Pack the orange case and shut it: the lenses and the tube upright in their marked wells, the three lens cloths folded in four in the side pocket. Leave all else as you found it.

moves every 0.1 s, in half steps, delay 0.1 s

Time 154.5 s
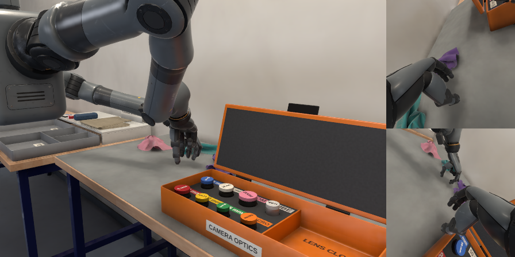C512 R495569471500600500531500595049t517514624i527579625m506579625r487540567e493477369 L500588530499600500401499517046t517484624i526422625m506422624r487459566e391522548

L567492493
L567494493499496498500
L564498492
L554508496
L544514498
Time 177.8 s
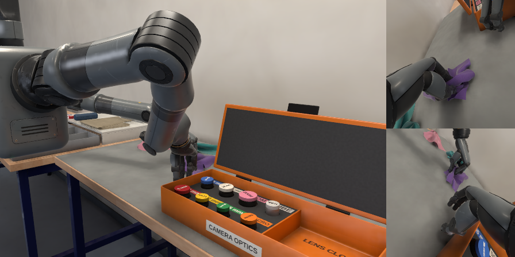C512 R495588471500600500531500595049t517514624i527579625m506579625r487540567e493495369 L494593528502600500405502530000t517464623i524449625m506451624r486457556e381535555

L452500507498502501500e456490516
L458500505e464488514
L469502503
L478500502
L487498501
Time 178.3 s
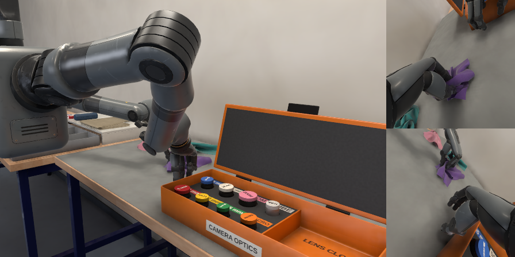C512 R495588471500600500531500595049t517514624i527579625m506579625r487540567e493495369 L483593530502600499405502531000t517464623i524449625m506451624r486457556e372533558

hold
hold
hold
L500502500
L500506500
L500510500
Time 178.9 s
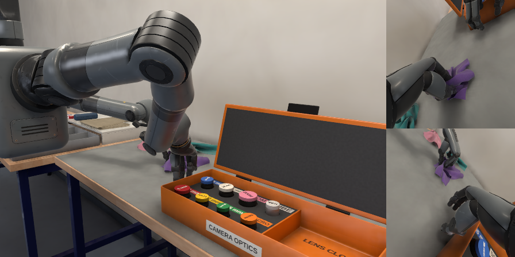C512 R495588471500600500531500595049t517514624i527579625m506579625r487540567e493495369 L482593530502600499405502531000t517464623i524449625m506451624r486457556e372533558

L500512500
L500510500
L500508500
hold
hold
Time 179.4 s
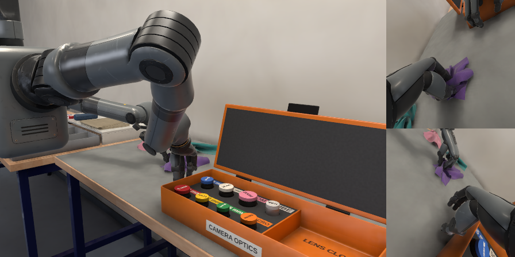C512 R495588471500600500531500595049t517514624i527579625m506579625r487540567e493495369 L482595530502600499405502531000t517464623i524449625m506451624r486457556e372534558

hold
Lt504469486i499517492m500513492
Lt501491496i500496500m500493499r500502504
Lt500521501i503468502m500472501r500502507
Lt500535501i504462501m500460501r500502510
Lt499538501i503470499r500501507
Lt500521499i503475495m500480499
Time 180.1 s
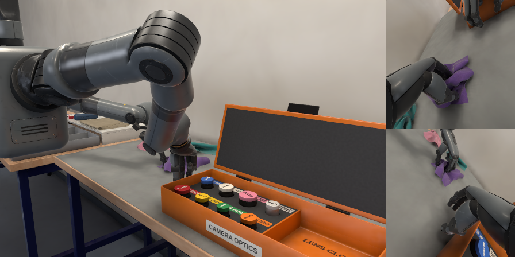C512 R495588471500600500531500595049t517514624i527579625m506579625r487540567e493495369 L482595530502600499405502531060t517491625i527415627m506415626r487459566e372534558

Lt500511499i501491498
Lt500506498i500496499
Lt500504499i500502501
Lt500500499
Lt500498501
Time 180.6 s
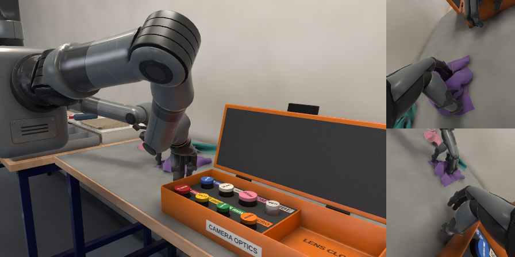C512 R495588471500600500531500595049t517514624i527579625m506579625r487540567e493495369 L482596530502600499405502531078t517502623i528407625m506407625r487460567e372534558

Lt500497501
hold
hold
L498492501t500498500i500502500m500501500
L496482500t500493500i499507500m500507500
L494470502t500499500i500501500m500501500
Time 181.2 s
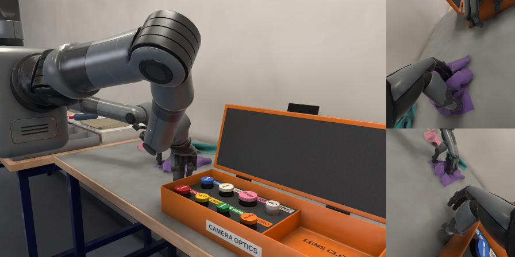C512 R495588471500600500531500595049t517514624i527579625m506579625r487540567e493495369 L482595530502600499405502531075t517499624i528408625m506407625r487460567e372534558

L492462503t500485500i500507500m500507499r500500498
L484454505t500498500i500502500m500502500r500501500
L473454510500498500500t500496500i500504500m500505500r500500501
L460464516500494500500t500495500i500503500m500504500r500500501
L451478520501490502500t501480498i499510500m500510499r500499498
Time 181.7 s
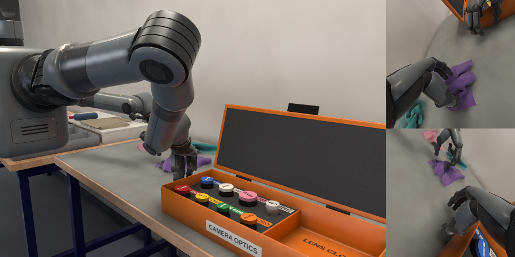C512 R495588471500600500531500595049t517514624i527579625m506579625r487540567e493495369 L477584532502600499404503529059t517491624i527415625m506415625r487460567e365528561

L447486525501490502500t500499500i500501500m500501500r500500499
L445490526500490500500i500499500m500499500
L445490526500490500500i500497500r500500501
L446490523500490500500r500500501
L452490521500490500500t500502500
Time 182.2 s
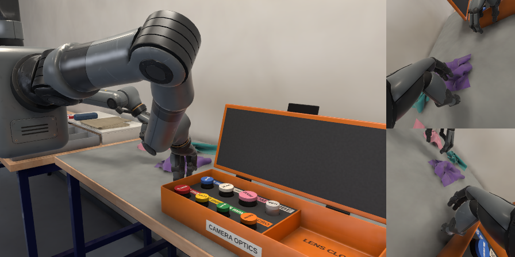C512 R495588471500600500531500595049t517514624i527579625m506579625r487540567e493495369 L463580538502600500402502520054t517488624i527418625m506417624r487460566e349523562

L461492518498492501500e463472498
L470496512498494501500
L479496509
L489498505501498502500
hold
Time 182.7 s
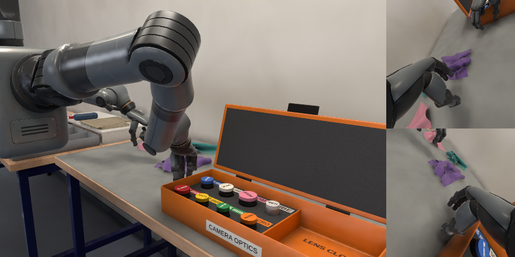C512 R495588471500600500531500595049t517514624i527579625m506579625r487540567e493495369 L454578542502600499401502514055t517489624i527418625m506417624r487460567e341518561

hold
hold
R499498510t500496500i500505500m500505500
R499498520
R499498532502498499500t500496500
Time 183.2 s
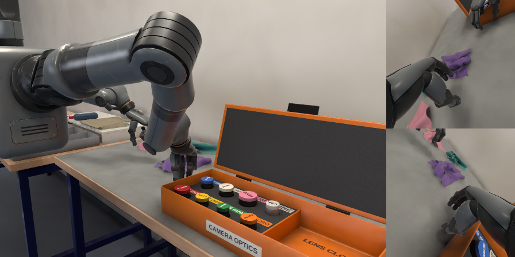C512 R495587473500600500531500595055t517512624i527583625m506582625r487540567e494496371 L454578542502600500401502514055t517489624i527418625m506417624r487460567e341518561

R498496542i500501500
R497494554
R495494563500498500500
R497496566
R498494568502498499500
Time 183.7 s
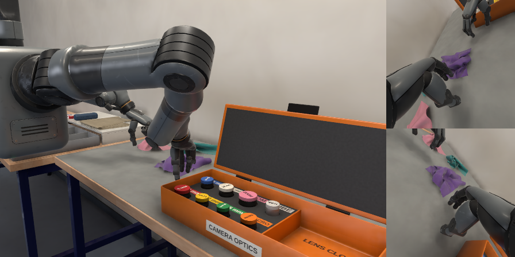C512 R494586487500600500529500596058t517510624i527584625m506584625r487540567e502500383 L454578542502600500401502514055t517489624i527418625m506417624r487460567e341518561

R495494567
R494494565502498499500
R497498566502498499500e517510563
R501504564502498499500e514508562
R501508557
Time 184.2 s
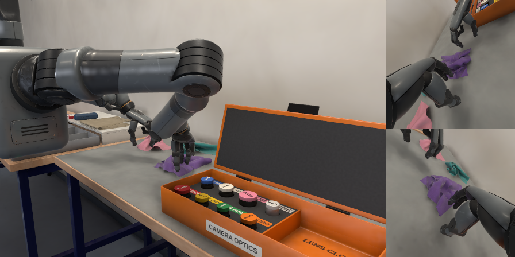C512 R493586505500600501527499596058t517510624i527584625m506584625r487540567e507504399 L454578542502600500401502514055t517489624i527418625m506417624r487460567e341518561

R501508547
R500506533
R501504523
R500502512
hold
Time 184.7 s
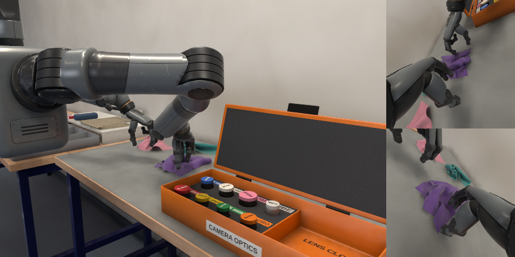C512 R494587513500600501527499596058t517510624i527584625m506584625r487540567e508506408 L454578542502600500401502514055t517489624i527418625m506417624r487460567e341518561

R500500500
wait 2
R501504502
R502508503
R502510503
R502514503
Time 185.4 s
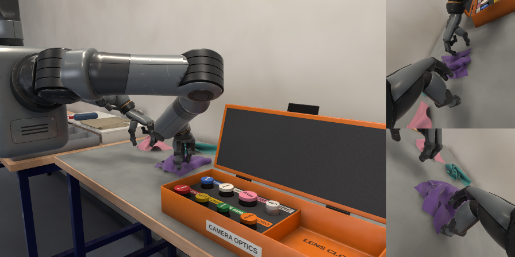C512 R494589514501600502527498596058t517510624i527584625m506584625r487540567e508507408 L454578542502600500401502514055t517489624i527418625m506417624r487460567e341518561

R505520504
R505524504
R501522502
R500518500
R500514500
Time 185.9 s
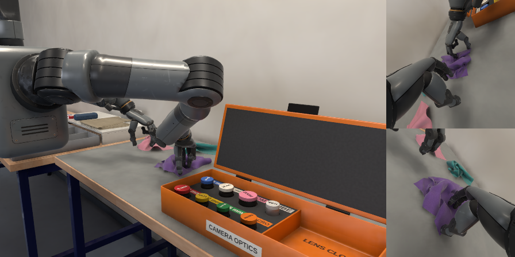C512 R495594515501600502527498596057t517510624i527584625m506583625r487540567e508511410 L454578542502600500401502514055t517489624i527418625m506417624r487460567e341518561

R500510500m500501500
R499512498
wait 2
R501506497m500502500
R501504497t501501500
R502502499
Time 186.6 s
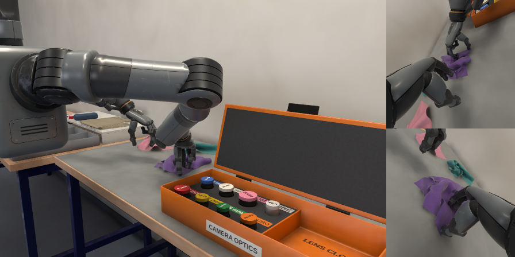C512 R495594515501600501527499596058t516510624i527584625m506584624r487540567e508511410 L454578542502600500401502514055t517489624i527418625m506417624r487460567e341518561

Rt501500500m500501501
hold
hold
R500504500502500499500
R499504498504500500500
R499506498506500498500
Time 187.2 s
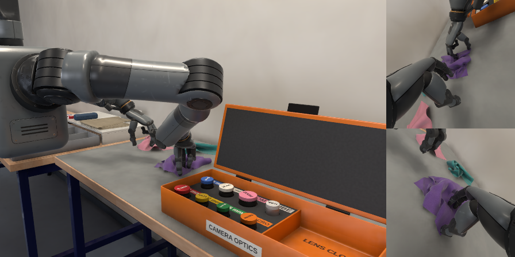C512 R495594515501600503527497596058t517509623i527584625m506584625r487540567e508512409 L454578542502600500401502514055t517489624i527418625m506417624r487460567e341518561

R499506498506500498500m500501500
hold
Rm500499500
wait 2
Rt501506500i500495500m500495500
Rt501512500i499489500m500489500
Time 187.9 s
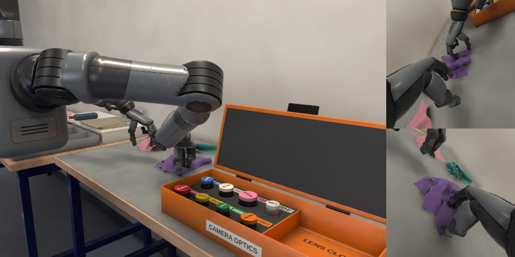C512 R495594515502600505527494596058t516509623i527583625m506583625r487540567e508513408 L454578542502600500401502514055t517489624i527418625m506417624r487460567e341518561

Ri499489500m500487500
Rt501502500i500497500m500499499
Rt502517498i500495499m500495498r500500499
Rt503531494i499488497m500489496r500500497
Rt504541489i499483495m500483494
